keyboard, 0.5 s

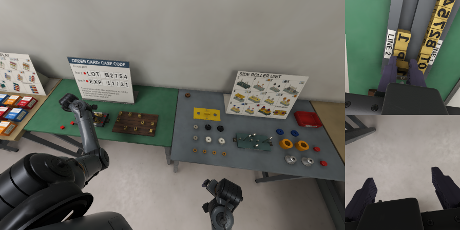R 202 744 6, 0 100 0, 74 0 -67, 94. L -532 739 429, 2 99 10, 8 -10 99, 21. Base. Head 42 59. Camera 1666, 0 85 52, 100 0 0

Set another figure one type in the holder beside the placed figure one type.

L> a59 f3 w1 i1 e2 x21
